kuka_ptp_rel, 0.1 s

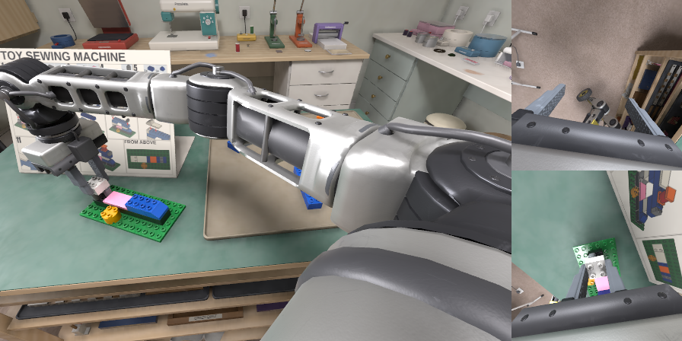R joints 85 9 -79 51 -100 95 16, 576 -74 69, 0 0 -100, 42 -91 0, 30. L joints 96 100 -85 113 -87 100 -120, 301 471 123, 0 0 -100, 72 -69 0, 110. Torso joints 326. Base. Head -47 42. Camera 97 -61 406, 51 -54 -67, -73 -68 0

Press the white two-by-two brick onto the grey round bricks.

R: PTP_REL {A1 -0.22, A2 -0.07, A3 -0.09, A4 -0.20, A5 -0.09, A6 -0.24, A7 -0.13}
R: GRIP(20.4)
L: PTP_REL {A1 -0.02, A2 -0.07, A3 -0.02, A4 -0.06, A5 -0.01, A6 0.00, A7 0.01}
